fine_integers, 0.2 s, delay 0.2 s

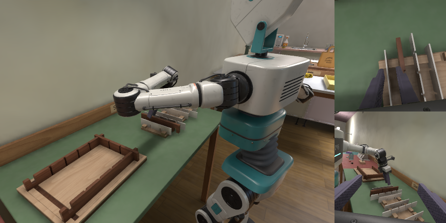R 325 -237 325, 23 97 -7, 97 -23 3, 128. L 457 256 97, 39 15 -91, 36 -93 -1, 27. Base. Camera -266 721 538, 70 -56 -44, -61 -79 2
32488,-23684,32452,-14257,-11612,-13616,12800,45686,25614,9654,-29432,-5412,-6375,2726,0,0,0

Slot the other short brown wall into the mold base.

32476,-23670,32485,-14250,-11614,-13622,12800,45724,22333,9607,-29481,-5312,-6561,2726,0,0,3
